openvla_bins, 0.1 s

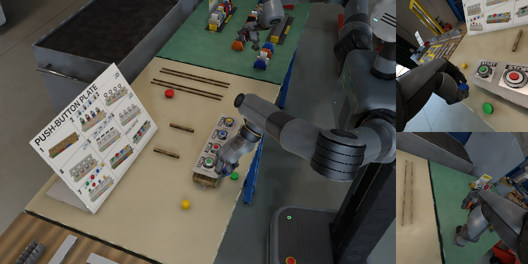R 217 -367 1556, -1 70 71, -44 -64 63, 29, tips 17 15 108, 27 77 109, 6 44 75, -13 40 66. L 91 116 1156, -3 72 69, 83 -37 42, 16, tips 16 -30 123, 25 -62 124, 6 -64 124, -14 -43 56. Base. Camera 991, 0 -71 -71

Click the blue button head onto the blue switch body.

128 128 128 128 128 128 75 128 128 128 128 128 128 128 128 128 128 128 128 127 110 139 127 137 135 4 128 128 128 128 128 128 128 128 128 128 128 128 128 128 128
